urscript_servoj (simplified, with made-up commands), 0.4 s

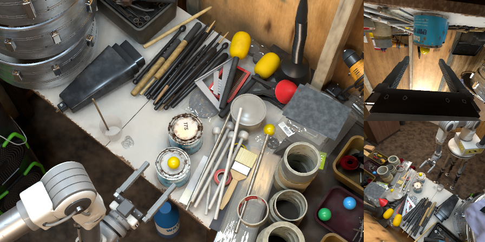R joints -26 72 -6 118 -20 -104 1, 503 280 106, 72 70 4, -70 72 -1, 80. Torso joints 293. Camera 549 -250 1547, 2 43 -90, 100 -9 -2
servoj([-0.4532, 1.2634, -0.1013, 2.0552, -0.3523, -1.8106, 0.0231])
rq_move(0)
set_torso([0.293])

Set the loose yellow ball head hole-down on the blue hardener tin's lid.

servoj([-0.4334, 1.2359, -0.1325, 2.1892, -0.3975, -1.9226, 0.0013])
